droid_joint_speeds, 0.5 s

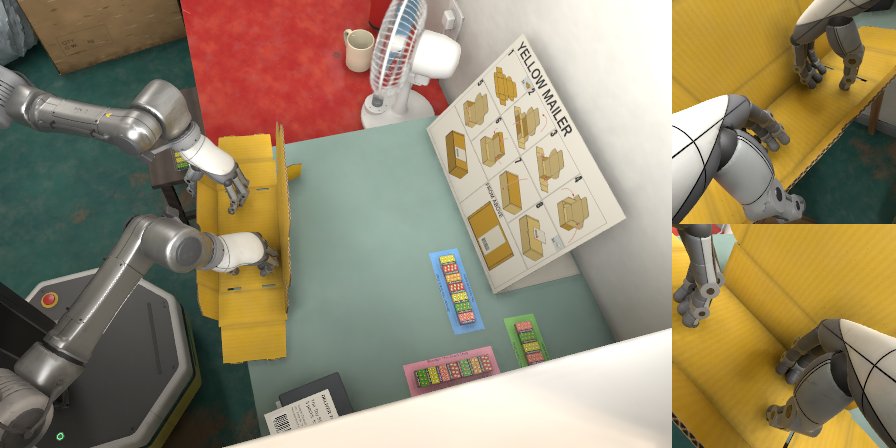R joints 2 13 -42 103 -12 -68 42, 494 -96 800, -2 1 -100, 100 9 -2, 37, tips 15 26 134, 25 81 136, 7 77 136, -11 76 131. L joints 2 12 -35 110 16 -71 12, 461 58 814, -18 -12 -98, -86 51 9, 64, tips 12 -11 134, 25 -91 136, 7 -91 135, -11 -92 131. Torso joints 864. Base. Camera 499 -553 1823, 17 43 -89, 96 -29 4

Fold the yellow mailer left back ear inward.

[0.00, 0.00, 0.00, 0.00, 0.00, 0.00, 0.00, 0.80, 0.000, 0.000, 0.000, 0.000, -0.011, -0.001, 0.000, 0.000, 0.000, 0.000, 0.000, 0.000, 0.00, 0.00, -0.01, -0.11, 0.01, 0.10, -0.03, 0.43, 0.000, 0.000, 0.000, 0.000, 0.000, 0.000, 0.000, 0.000, 0.000, 0.000, 0.000, 0.000, -0.001, 0.000, 0.000, 0.000]
